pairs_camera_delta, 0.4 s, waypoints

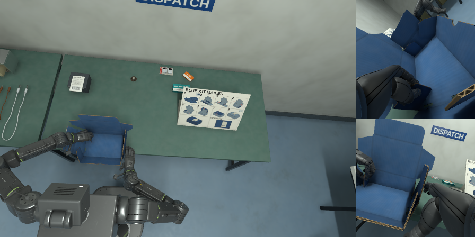R -335 240 1344, -54 -5 84, 25 -96 11, 81, tips 13 -30 90, 17 110 90, 3 110 92, -11 110 88, -26 104 71. L -553 126 1369, -10 13 99, -96 25 -14, 0, tips 13 -37 103, 18 -48 107, 4 -47 106, -10 -47 101, -17 -29 85. Base. Camera 2227, 12 -36 -93

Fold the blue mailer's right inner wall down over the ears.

R: position x=-14 y=-8 z=-1 rotation rx=+2.0 ry=+2.1 rz=+2.4 thumb thumb_x=+0 thumb_y=+13 thumb_z=+9 index index_x=+0 index_y=-10 index_z=+6 middle middle_x=+0 middle_y=-6 middle_z=+3 ring ring_x=+0 ring_y=-7 ring_z=+5 little little_x=+1 little_y=-4 little_z=+4 | L: position x=+0 y=+5 z=+11 rotation rx=-2.3 ry=-0.2 rz=+0.5 thumb thumb_x=+2 thumb_y=-14 thumb_z=-6 index index_x=-2 index_y=+15 index_z=-6 middle middle_x=+0 middle_y=+7 middle_z=-3 ring ring_x=+0 ring_y=+0 ring_z=+0 little little_x=-6 little_y=-12 little_z=+6 | base forward=+0 left=+0 turn_left=+0.0
